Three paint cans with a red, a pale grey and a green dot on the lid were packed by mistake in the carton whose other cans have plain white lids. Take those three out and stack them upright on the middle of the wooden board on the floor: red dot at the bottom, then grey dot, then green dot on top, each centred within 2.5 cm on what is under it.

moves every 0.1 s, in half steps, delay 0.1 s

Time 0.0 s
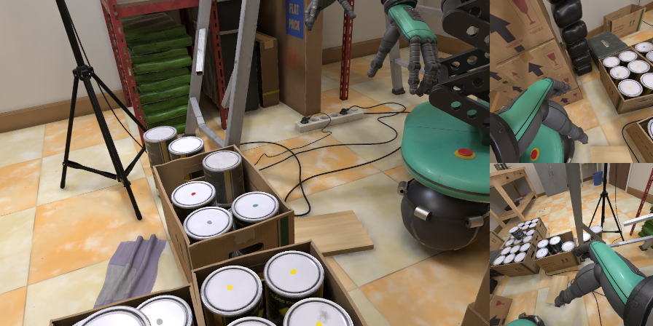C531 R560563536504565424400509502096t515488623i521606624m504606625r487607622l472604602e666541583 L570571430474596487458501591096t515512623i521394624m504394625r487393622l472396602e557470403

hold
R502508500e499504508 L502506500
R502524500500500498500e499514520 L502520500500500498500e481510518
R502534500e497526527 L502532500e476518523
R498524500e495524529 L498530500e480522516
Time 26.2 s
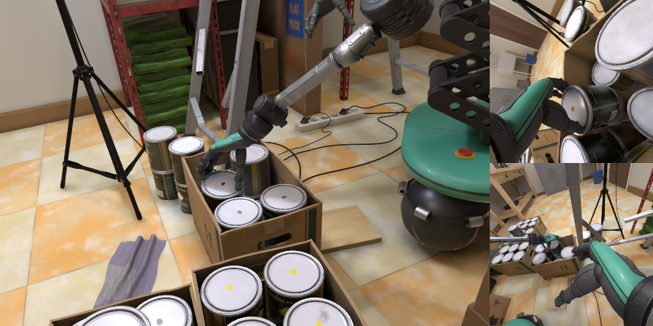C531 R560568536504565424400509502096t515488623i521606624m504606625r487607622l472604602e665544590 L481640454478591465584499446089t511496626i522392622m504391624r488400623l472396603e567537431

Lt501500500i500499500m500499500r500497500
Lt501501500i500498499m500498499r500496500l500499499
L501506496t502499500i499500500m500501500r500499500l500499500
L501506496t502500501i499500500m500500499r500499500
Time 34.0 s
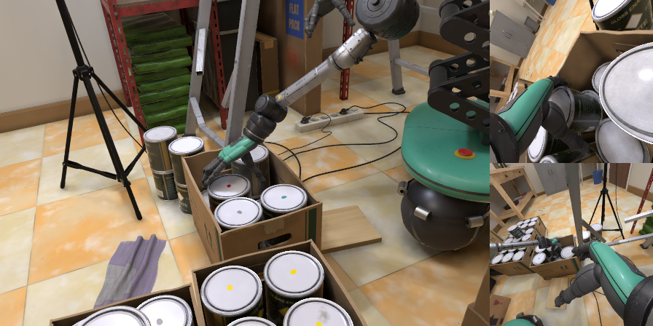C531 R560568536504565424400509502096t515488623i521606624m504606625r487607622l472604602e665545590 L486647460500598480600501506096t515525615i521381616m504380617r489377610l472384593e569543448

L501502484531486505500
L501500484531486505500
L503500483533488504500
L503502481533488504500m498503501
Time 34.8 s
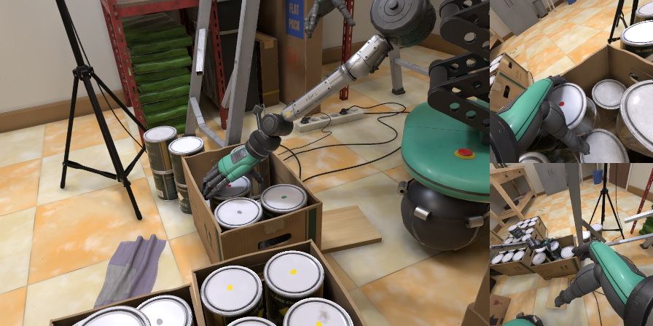C531 R560568536504565424400509502096t515488623i521606624m504606625r487607622l472604602e665545590 L485647457493597524597501523096t515525615i522380615m504380617r487379612l472384593e573543437

L503502485r501500500
L503502493504496499500i497504502m499502501r501501501
Lr500502502
Li498505502
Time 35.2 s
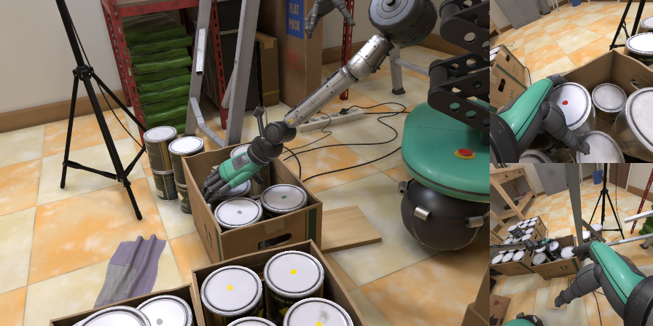C531 R560568536504565424400509502096t515488623i521606624m504606625r487607622l472604602e665545590 L485647455491594533597500526096t515525615i522379615m504382618r488379612l472384593e572542435

L503504495t500502499i498503501m499499499r500499500l499498498
L504506491m499498498
L504508487t500501499m499497498
Lm498497498
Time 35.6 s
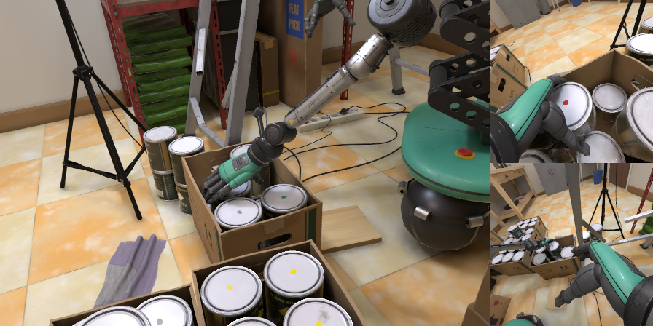C531 R560568536504565424400509502096t515488623i521606624m504606625r487607622l472604602e665544590 L485647455491594533597500526096t516527615i521380615m505382618r487379613l472384593e571542435

Li499503501m497495498
Lt500496503i500501501m497497499r500506504l500505504
Lt500495503i500501500m498497499
Li500501500r500506504l500505504
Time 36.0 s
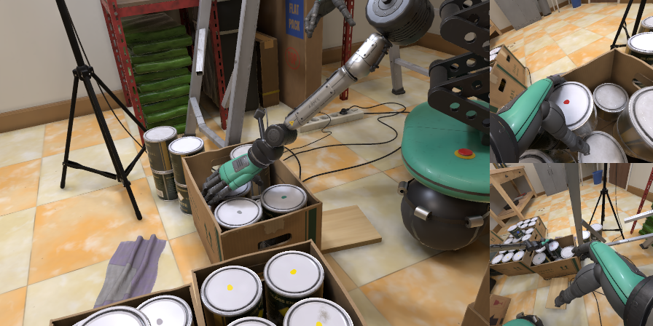C531 R560568536504565424400509502096t515488623i521606624m504606625r487607622l472604602e665544590 L485647454490594533597501525096t515525616i521379615m507383618r488382615l472388596e571542436

Lt500497502i500501500r500506503l500506504
Li500499500r500506503l500508505
Lt500498501r500505503
Lt500497502r500499500l500499500
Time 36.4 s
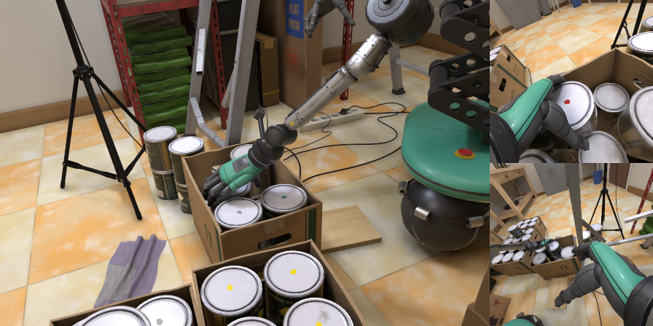C531 R560568536504565424400509502096t515488623i521606624m504606625r487607622l472604602e665545590 L485647454490594532597501526096t515521618i522378614m508384618r488388619l472398603e571542436

Lt500497502i499500500
Lr500499499
Lt500494503l500498499
L501500496l500498499
